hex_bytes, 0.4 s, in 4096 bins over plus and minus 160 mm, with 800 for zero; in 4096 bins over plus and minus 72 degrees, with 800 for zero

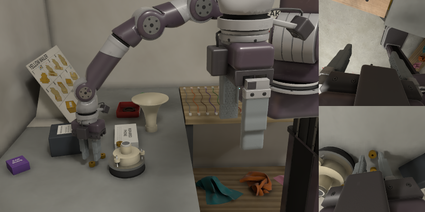R -235 537 972, -1 100 0, -95 -1 30, 32. L 109 204 451, 1 100 0, -10 0 100, 94. Base. Camera 1399, -1 36 93, 100 3 0

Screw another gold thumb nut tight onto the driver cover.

8008098E6800800800A9E800800800800800800000800800800
